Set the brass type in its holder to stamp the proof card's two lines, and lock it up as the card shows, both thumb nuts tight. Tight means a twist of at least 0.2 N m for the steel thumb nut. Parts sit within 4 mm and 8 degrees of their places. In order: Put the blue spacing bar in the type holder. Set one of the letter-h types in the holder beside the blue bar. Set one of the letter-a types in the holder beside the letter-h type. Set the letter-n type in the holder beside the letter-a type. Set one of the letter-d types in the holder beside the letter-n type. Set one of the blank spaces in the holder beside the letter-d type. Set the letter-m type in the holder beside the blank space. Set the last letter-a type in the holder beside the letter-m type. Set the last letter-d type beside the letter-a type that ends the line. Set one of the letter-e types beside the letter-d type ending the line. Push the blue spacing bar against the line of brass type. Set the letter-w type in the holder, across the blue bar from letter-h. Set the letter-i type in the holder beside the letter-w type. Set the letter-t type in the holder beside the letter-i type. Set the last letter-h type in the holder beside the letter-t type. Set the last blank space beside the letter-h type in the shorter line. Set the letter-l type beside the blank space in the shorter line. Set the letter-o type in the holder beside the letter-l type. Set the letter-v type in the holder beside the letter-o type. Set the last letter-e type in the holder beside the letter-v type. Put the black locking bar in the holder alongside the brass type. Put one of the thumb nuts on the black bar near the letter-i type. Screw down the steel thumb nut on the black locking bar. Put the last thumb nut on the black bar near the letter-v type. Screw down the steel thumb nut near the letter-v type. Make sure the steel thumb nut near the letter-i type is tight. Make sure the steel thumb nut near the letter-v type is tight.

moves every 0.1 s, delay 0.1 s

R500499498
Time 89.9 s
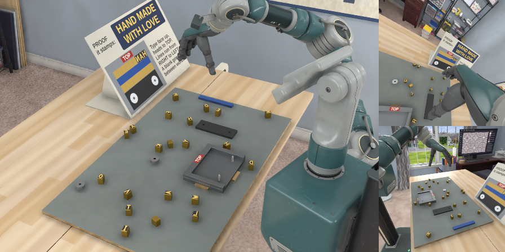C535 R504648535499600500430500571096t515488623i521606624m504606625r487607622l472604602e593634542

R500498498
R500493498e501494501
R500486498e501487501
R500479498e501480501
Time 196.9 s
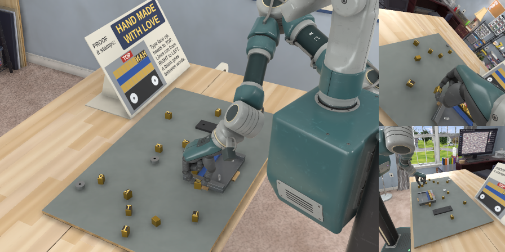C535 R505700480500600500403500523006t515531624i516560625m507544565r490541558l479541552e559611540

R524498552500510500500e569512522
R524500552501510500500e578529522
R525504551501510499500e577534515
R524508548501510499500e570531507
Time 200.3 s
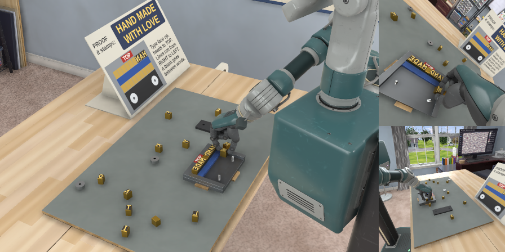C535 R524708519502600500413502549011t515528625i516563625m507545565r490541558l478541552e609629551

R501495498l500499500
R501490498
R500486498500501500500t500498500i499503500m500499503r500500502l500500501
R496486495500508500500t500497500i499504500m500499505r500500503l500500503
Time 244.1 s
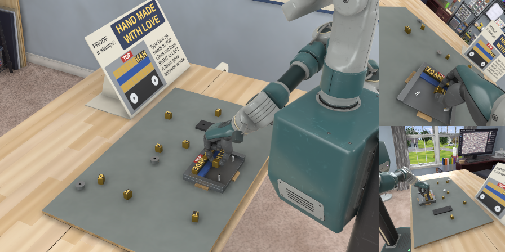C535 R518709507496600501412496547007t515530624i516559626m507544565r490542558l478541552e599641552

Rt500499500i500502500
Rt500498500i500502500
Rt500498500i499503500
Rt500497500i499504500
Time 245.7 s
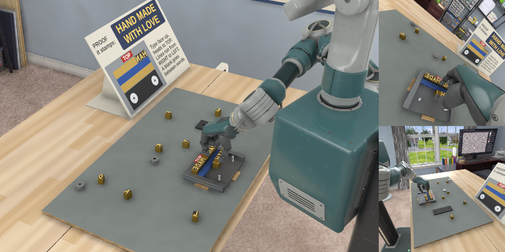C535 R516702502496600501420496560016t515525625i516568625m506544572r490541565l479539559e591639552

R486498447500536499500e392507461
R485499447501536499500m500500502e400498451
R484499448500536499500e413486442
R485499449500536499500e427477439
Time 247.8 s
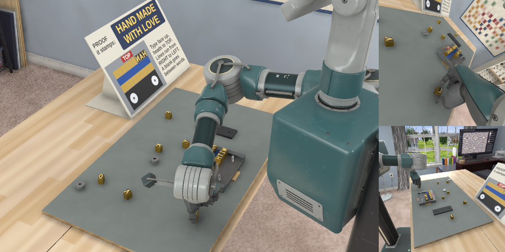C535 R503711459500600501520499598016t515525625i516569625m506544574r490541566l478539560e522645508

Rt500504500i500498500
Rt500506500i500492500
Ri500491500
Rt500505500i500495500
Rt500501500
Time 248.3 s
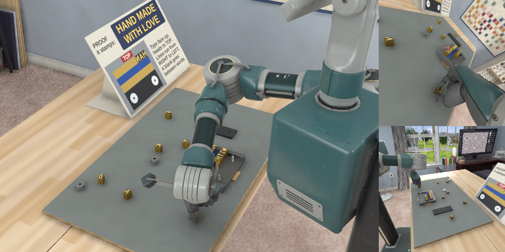C535 R503712459500600501520499598010t515529625i516565626m506544574r490541566l478539560e522645507

Rt500505498i500496498m500499499r500500499l501500499
Rt500507498i501493498m500500497r500500497l501500497
hold
Rt500507498m500500497r500500497
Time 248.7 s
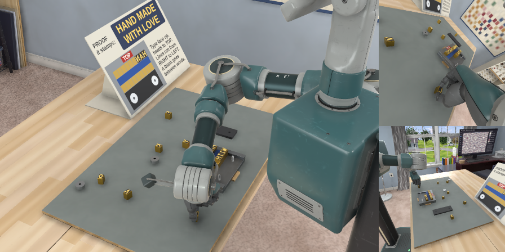C535 R503712459500600501520500598006t515531624i515561625m506544574r490541565l479539559e522645507

Rm500500497r500500497l500500498
Rm500500497l500500498
R501498499m500500497r500500497l500500498
R501487499m500500497r500500497l500501498e499487502
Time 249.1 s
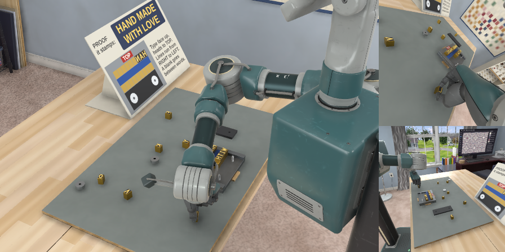C535 R503712459500600501520499598006t515532624i516561625m506544570r490541561l479539556e522645507

R501475501500498500500e499475504
R504470510500488500500t501506499m500500497r500501498l500501498
R507473522501477499500e515474528
R511481533501470499500e526486540
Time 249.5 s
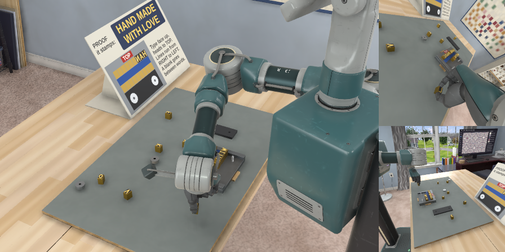C535 R503704460500600500514500599006t515532624i516561625m506544567r490541558l478540553e523637510

R513490539501468499500e535490547
R513497542501467500500e543484549
R513499542501467500500
R513501541501467500500
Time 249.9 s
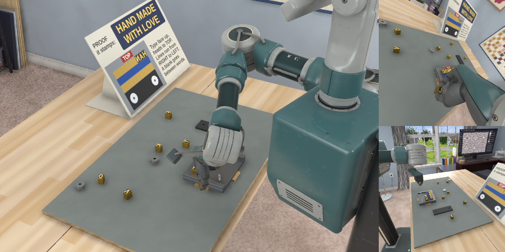C535 R507698476500600501470499595006t515532624i516561625m506544565r490541558l478541552e536631527

R513500540501467500500
R512504540501467500500
R510508537501468500500
R508512526501474500500
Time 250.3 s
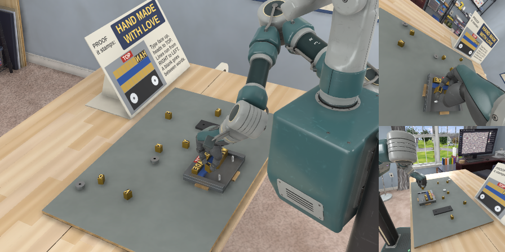C535 R512699493499600503430497571006t515532624i516561625m506544565r490541558l478541552e562621544

R506513513501481500500
R503510503500490500500
hold
hold
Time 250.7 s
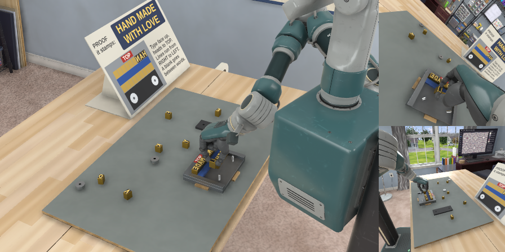C535 R515704501498600503412497548006t515532624i516561625m506544565r490541558l478541552e580620549

hold
R501504502500500500500
R501509505
R501511504500500499500
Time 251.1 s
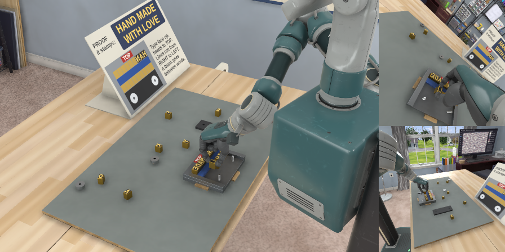C535 R515705501498600503412497548006t515532624i516561625m506544565r490541558l478541552e580621550

R501508501
R500504500
R500501501e508507502
R501500501
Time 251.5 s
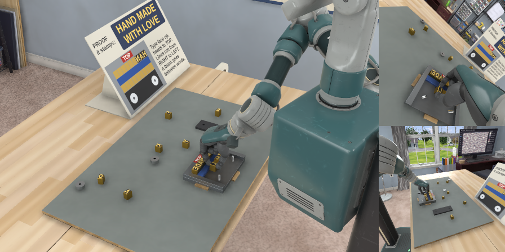C535 R516708503499600503412498548006t515532624i516561625m506544565r490541558l478541552e581623550

R501500500
hold
hold
Rt500503499i500497499
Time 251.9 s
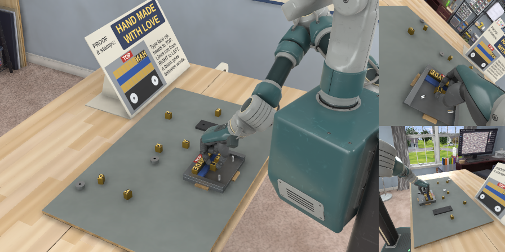C535 R516708503499600503412498548006t516532624i516561625m506544565r490541558l478541552e583625551

Rt500501500i500500501
Rt500499500i500501500
Rt500498500i500502500
Rt500498500i500502499
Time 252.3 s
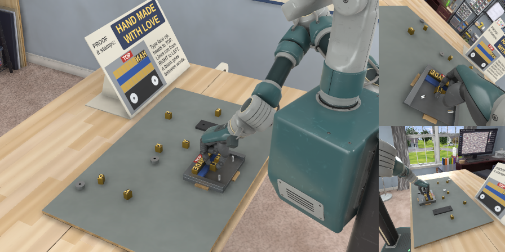C535 R516708503499600503412498548007t516531625i516562626m506544565r490541558l478541552e583625551

Rt500498500
Rm500500502r500500502l500500501
Ri500501500m500498504r500499504
R500499499r500499504l500500502
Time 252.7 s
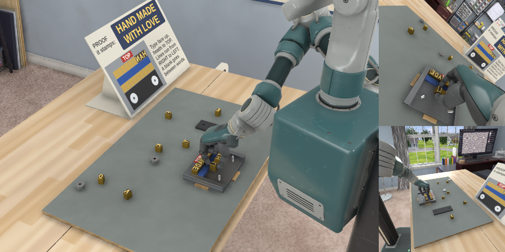C535 R516709503499600503412498548010t515529625i516564625m506544565r490541558l478541552e583625551

R500497498m500500502r500500502
R500493498i499501500m500501501r500500501l500500502
R500487498m500501502r500500502
R494484498500503500500t499496500i499504500l500500502
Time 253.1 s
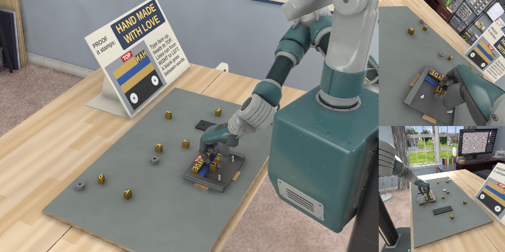C535 R516707503499600503412498548010t515529624i516565625m506543569r490541561l478541555e583624551

R483485496499508501500t500496500m500500502r500500502
R468490494498514501500m500500502r500500502l500500502
R455494493497520502500m500500502r500500502
R447497492497523503500m500500502r500500502l501498503
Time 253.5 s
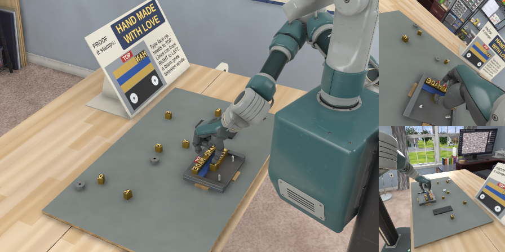C535 R509702502498600501418498557016t515525625i515568625m507543571r490540564l478541557e576621549

R445499491497524503500m500500502
R446499490497524503500
R446499490498523504500
R446499491498523505500
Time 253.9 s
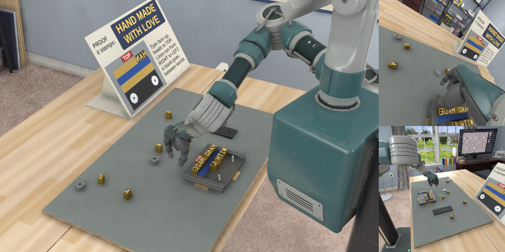C535 R487701499494600497441499581016t515525624i515569625m507543573r490540566l479539560e554626541

R446500491498524505500
R445500491499524505500
R445500490499523505500
R445500490499523505500
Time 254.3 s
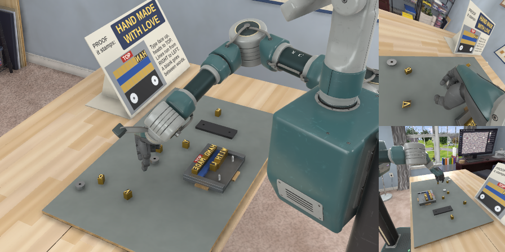C535 R465701496488599497471499596016t515525624i515569625m507543574r490540566l479539560e536631527

R445501490500523506500e468544451
R454504492500521505500e472547450
R470511495500517503500e480531457
R483508498501510503500
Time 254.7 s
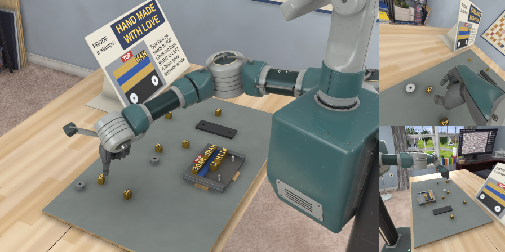C535 R443702492482598500503500600016t515525624i515569625m507543574r490540566l479539560e523645508

R494505499
hold
hold
hold
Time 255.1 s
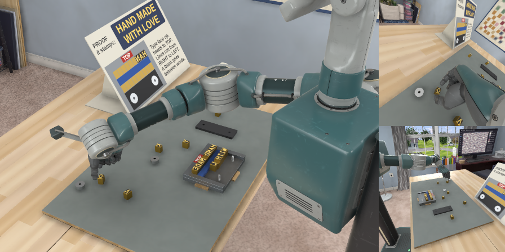C535 R438705491480598502512500599016t515525624i515569625m507543574r490540566l479539560e519647501

hold
hold
R502499500
hold
hold
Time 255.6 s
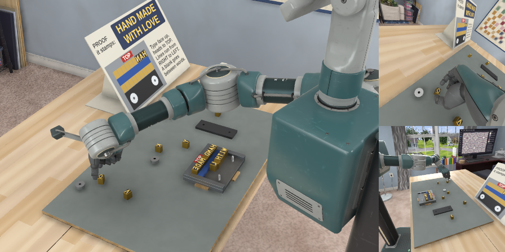C535 R438704492479598503512500599016t515525624i515569625m507543574r490540566l479539560e520647501

hold
R502507503
R504515507500501500500
R504518506
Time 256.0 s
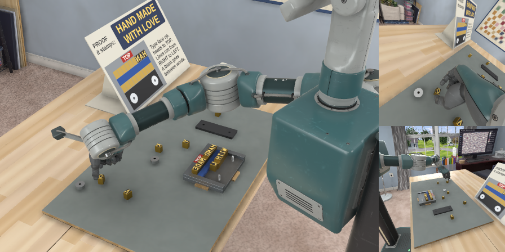C535 R438706493479598503512500599016t515525624i515569625m507543574r490540566l479539560e520648501

R502515502
R501508499
R501503499
hold
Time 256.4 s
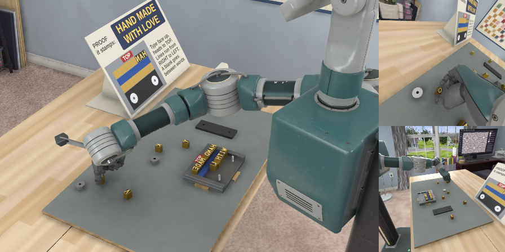C535 R439711494479598503513500599016t515525624i515569625m507543574r490540566l479539560e520651501

Rt500505500i500495500
Ri501490500
Rt500505500i501493500
Rt499505500i500495500
Ri500498500
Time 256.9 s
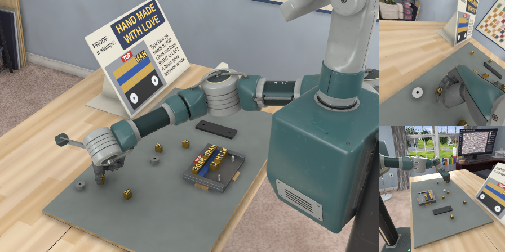C535 R439712494479598503513500599008t515529625i516562625m507543574r490540566l479539560e520651501

Rt500502499
Rt501505498i501494498m500500498r500500498l500501498
Rt501506498i501493498m500500497r500500497l501500497
Rt501507498i501492498m500500497
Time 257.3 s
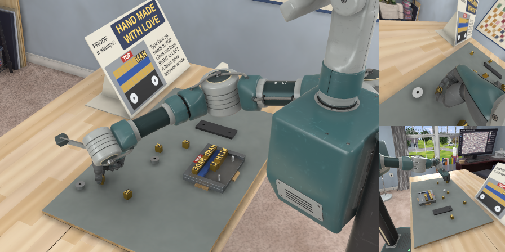C535 R439711494479598503513500599006t515531624i516561626m507543573r490540566l479539559e520651501

Rm500500497r500500497l501500497
Rm500500497r500500497
Rm500500497l500500498
Rm500500497r500500497l500500498
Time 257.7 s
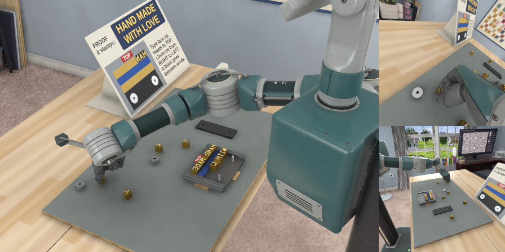C535 R439712494479598503513500599006t515531624i516560625m507543570r490540562l479539556e520651501

R501493499
R501481499m500500497l500501498
R508471500500496500500m500501498r499501498
R523468501501488500500
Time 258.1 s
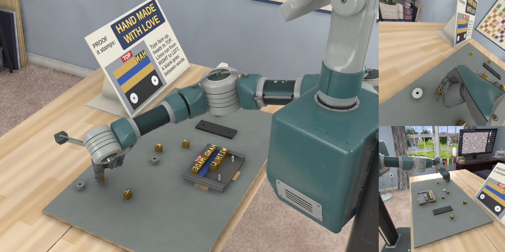C535 R439710494479598503513500599006t515531624i516560625m507544567r491540559l479539554e520649502

R538475503501481500500
R548486504500478500500m500500499r500502499l500501499e537493554
R553495504500477499500
R554499503500477499500
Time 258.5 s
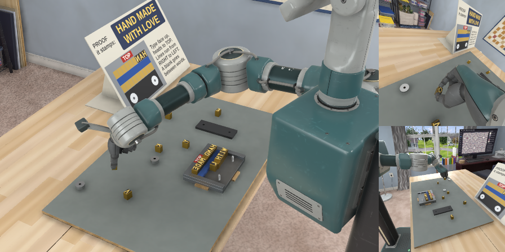C535 R451699495479598499490499599006t515531624i516560625m507544565r490541558l479540552e530643520

R554500502501477499500
R553501501501477499500
R553501501500477499500
R553500502500477499500
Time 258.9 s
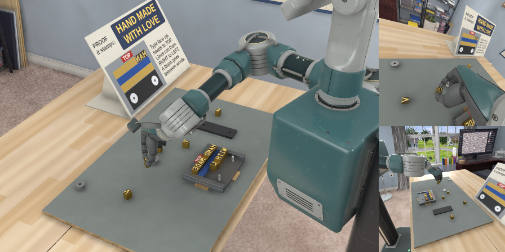C535 R473698496480598494459497591006t515531624i516560625m507544564r490543557l478541552e548641537

R552499503500477500500
R552500502500477500500
R552503501500478500500
R551506502501478500500
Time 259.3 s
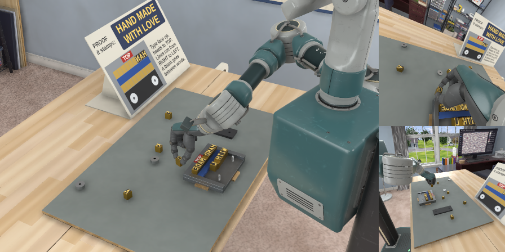C535 R495698497483598488432497573006t515531624i516560625m507544564r490543557l478541552e572637548

R542510501501480500500
R527514500500484500500
R513514498500490499500
R504508499
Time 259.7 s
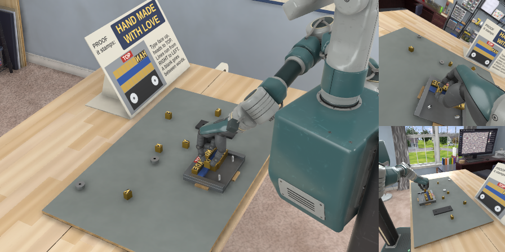C535 R512702498486598485414495552006t515531624i516560625m507544564r490543557l478541552e595637552

hold
hold
hold
R501504502500500501500
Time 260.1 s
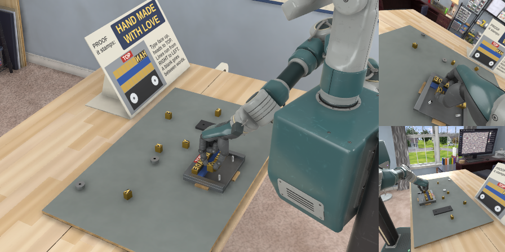C535 R513704498487598485413496548006t515531624i516560625m507544564r490543557l478541552e597638552

R502508504501500502500
R503510504
R502507501
R500504501
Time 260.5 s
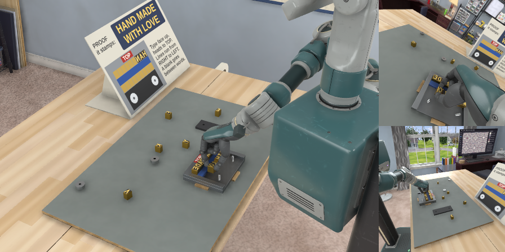C535 R514707500486598486413494548006t515531624i516560625m507544564r490543557l478541552e600640552

R500502501
hold
hold
hold
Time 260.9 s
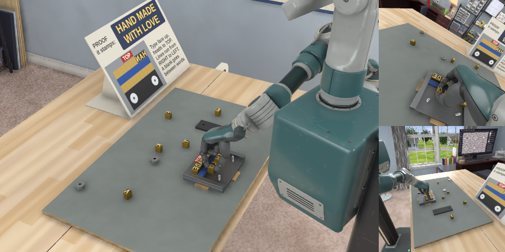C535 R514708501485598486413494548006t516531624i516560625m507544564r490543557l478541552e601641552

hold
hold
hold
R500500498
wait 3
Rt500503500i501496499
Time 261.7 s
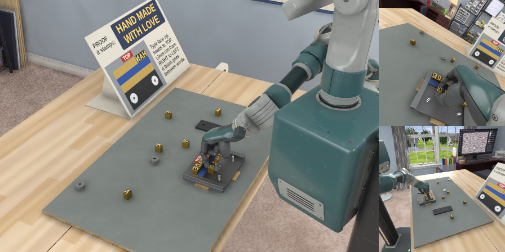C535 R514708500486598486413494549006t516531624i516560625m507544564r490543557l478541552e601641552

R500500499t500499500i500499500
Ri500501500
Rt500499500i499502500
Rt500498500i499503500
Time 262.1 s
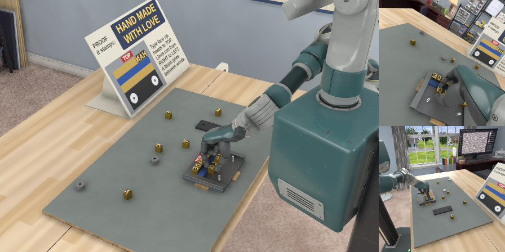C535 R514708501485598486413494548008t515529624i516560626m507544564r490543557l478541552e601641552

hold
Ri500502500m500500501
Rt500501500i500503500m500500502r500498503l500500503
Rt500501500m499499507r500497504l500499503
Rr500498507
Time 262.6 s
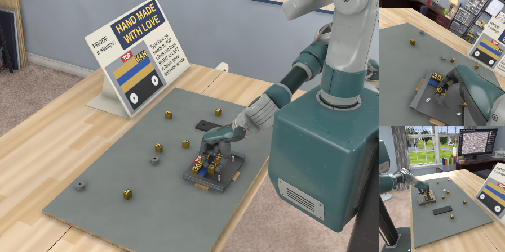C535 R514708501486598486413494549011t515528624i515564626m507544565r490542558l478541552e601641552

R500498498m500500504l501498503
R500497498m500500502l501498503
R500493498m500500502
R500488498l500500502
